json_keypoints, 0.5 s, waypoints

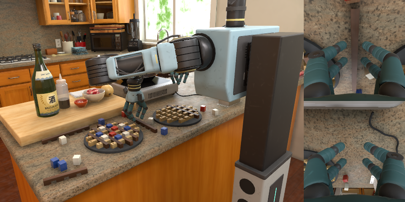R 534 -234 120, -1 0 -100, 3 -100 0, 34, tips 19 -25 131, 19 25 131, -19 25 131, -19 -25 131. L 448 157 30, 0 0 -100, -5 -100 0, 28, tips 19 22 131, 19 -22 131, -19 -22 131, -19 22 131. Base. Camera -427 784 469, 73 -61 -32, -65 -76 -2
{"right": {"points": [534.4, -234.6, 239.9, 533.0, -207.4, 119.9, 534.4, -261.6, 119.8], "thumb": [18.6, -25.1, 131.3], "index": [18.6, 25.3, 130.6], "middle": [-18.6, 24.9, 130.9], "ring": [-18.6, -24.8, 131.0]}, "left": {"points": [447.3, 156.4, 149.9, 446.5, 132.6, 29.8, 448.7, 180.5, 29.9], "thumb": [18.6, 22.1, 131.1], "index": [18.6, -22.1, 131.3], "middle": [-18.6, -22.1, 131.1], "ring": [-18.6, 21.8, 131.4]}, "base": [0.0, 0.0, 0.000]}

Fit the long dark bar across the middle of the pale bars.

{"right": {"points": [534.6, -234.5, 239.7, 533.2, -207.3, 119.7, 535.1, -261.6, 119.7], "thumb": [18.6, -25.5, 130.9], "index": [18.6, 24.4, 130.6], "middle": [-18.6, 24.3, 130.3], "ring": [-18.6, -24.2, 130.4]}, "left": {"points": [445.1, 156.5, 139.2, 444.1, 133.7, 19.2, 446.2, 179.6, 19.2], "thumb": [18.6, 19.1, 131.1], "index": [18.6, -19.1, 131.3], "middle": [-18.6, -19.0, 131.1], "ring": [-18.6, 18.8, 131.5]}, "base": [0.1, 0.2, 0.000]}
